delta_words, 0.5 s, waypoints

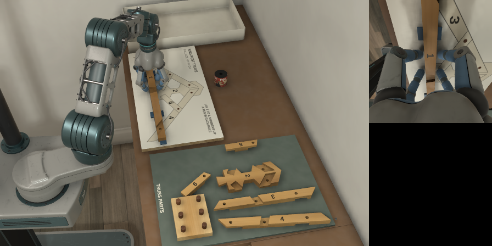R -142 1078 1218, 0 100 -1, 82 -1 -57, 54, tips 0 -36 157, 36 0 157, 0 36 157, -36 0 157. Base. Camera 1115, -1 73 68, 100 2 0

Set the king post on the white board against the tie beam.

R up 26 tipleft 1 open 1t500500500m500501500r499500500 B500500500
